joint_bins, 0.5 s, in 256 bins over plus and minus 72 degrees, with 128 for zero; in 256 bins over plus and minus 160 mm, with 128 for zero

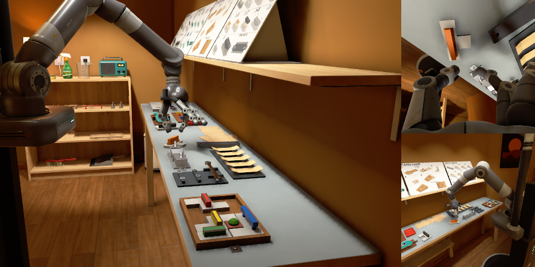R joints -64 41 -33 96 -6 64 46, 515 306 93, 3 -22 -97, 83 -54 15, 39, tips 0 -32 176, 30 125 157, 0 30 178, -30 125 157. Torso joints 723. Base. Camera 552 -1150 419, 5 97 -24, 100 -5 1

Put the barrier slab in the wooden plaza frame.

128 135 134 119 128 130 123 65 128 128 128 128 128 128 128 128 128 128 128 128 128 128 128 128
